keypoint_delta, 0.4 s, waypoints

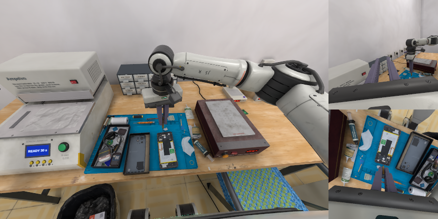R -6 375 294, 0 100 1, -96 0 -27, 9. L -370 125 195, 62 -1 79, 79 0 -62, 24. Base. Head -5 46. Camera 480, 0 72 70, 100 0 0

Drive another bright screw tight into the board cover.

R500510498491500498509500502 L500500500 B500500500
